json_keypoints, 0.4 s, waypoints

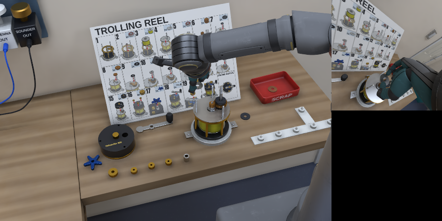R 489 132 1008, 6 6 -100, 72 -70 0, 13, tips 14 21 91, 14 56 92, 5 37 56. Base. Camera -220 350 1658, 70 -13 -70, -23 -97 -6
{"arm": {"points": [481.9, 124.5, 1127.4, 477.2, 143.3, 1007.9, 500.8, 120.3, 1007.9], "thumb": [14.3, 20.6, 91.2], "index": [14.4, 55.6, 92.3], "middle": [5.2, 36.6, 56.3]}, "base": [0.0, 0.0, 0.000]}

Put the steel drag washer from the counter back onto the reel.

{"arm": {"points": [484.0, 56.8, 1127.0, 483.8, 71.0, 1007.5, 498.2, 57.0, 1007.5], "thumb": [14.3, 22.6, 89.2], "index": [15.3, 50.2, 90.1], "middle": [5.2, 36.6, 56.0]}, "base": [0.0, -0.1, 0.000]}
